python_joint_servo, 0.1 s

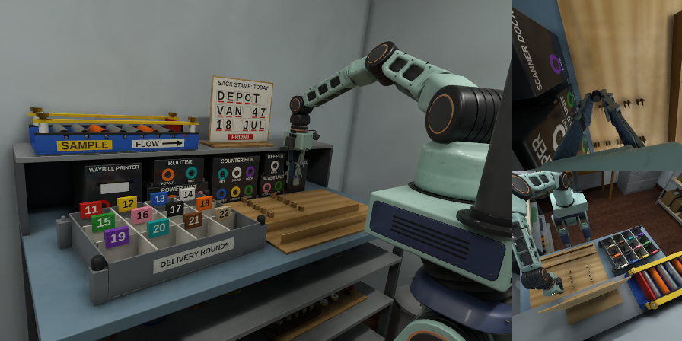R joints 35 66 36 61 -37 62 -94, 646 -199 867, 0 0 -100, -100 -8 0, 21. Torso joints 390. Base. Camera -208 680 1171, 76 -61 -23, -61 -79 9
arm.servo_j([0.610, 1.159, 0.625, 1.068, -0.651, 1.091, -1.639])
arm.gripper.move(0.021)
torso.move(0.390)
base.move(0.000, 0.000, 0.000)

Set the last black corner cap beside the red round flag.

arm.servo_j([0.626, 1.087, 0.641, 1.094, -0.624, 1.140, -1.646])
arm.gripper.move(0.000)
